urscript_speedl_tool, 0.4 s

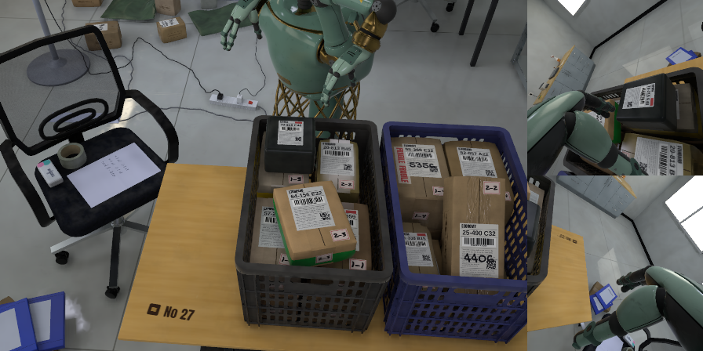R -51 723 1158, 0 100 0, -75 0 -66, 81, tips 25 -4 105, 18 94 102, 3 93 105. L 176 737 957, 0 100 0, 75 0 66, 81, tips 13 10 103, 18 -89 104, 3 -89 105. Camera 1160, 0 73 68, 100 0 0

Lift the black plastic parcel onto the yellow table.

speedl(in_tool([0.000, 0.000, 0.000, 0.00, 0.00, 0.00]), a=5) # right
rq_move(177) # right
set_thumb([0.000, 0.166, -0.096]) # right
set_index([0.006, 0.037, -0.032]) # right
set_middle([0.000, 0.064, -0.040]) # right
speedl(in_tool([0.000, 0.000, 0.000, 0.00, 0.00, 0.00]), a=5) # left
rq_move(0) # left
set_thumb([0.000, 0.000, 0.000]) # left
set_index([0.000, 0.000, 0.000]) # left
set_middle([0.000, 0.000, 0.000]) # left
